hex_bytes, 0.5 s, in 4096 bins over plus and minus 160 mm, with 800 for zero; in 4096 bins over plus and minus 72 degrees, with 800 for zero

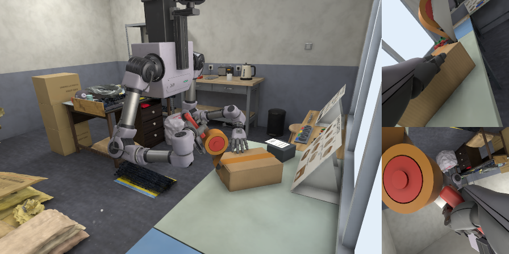R 63 332 967, 72 -39 58, -40 45 80, 0, tips 28 76 93, 24 87 124, 5 28 78, -11 34 63, -26 36 70. L 225 587 1143, -4 95 -30, 16 30 94, 30, tips 55 -104 75, 30 -144 96, 5 -155 101, -20 -145 98, -45 -123 84. Base. Camera 646, -1 35 94, 100 3 0

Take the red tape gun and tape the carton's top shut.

71486563084D6D1785FFF800800800800800800800800800800800800800800800800800800800800800D778008008007FF7F47FC800800800808821812800800800800800800
